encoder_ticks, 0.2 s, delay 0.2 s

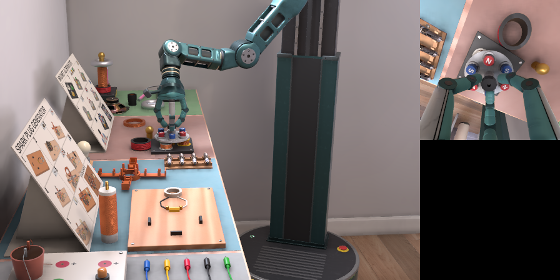R joints 57 35 67 39 -92 107, 410 -380 881, -1 0 -100, -93 -37 1, 32, tips 0 -26 152, 22 13 152, -18 11 150. Torso joints 720. Base. Camera 2236 277 1470, -91 -26 -31, -28 96 1
2693,2441,2814,2486,1002,3262,32,0,-26,152,22,13,152,-18,11,150,720,0,0,2048

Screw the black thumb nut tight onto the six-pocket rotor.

2699,2400,2975,2500,946,3303,48,0,-33,152,29,17,152,-27,16,152,720,0,0,2048
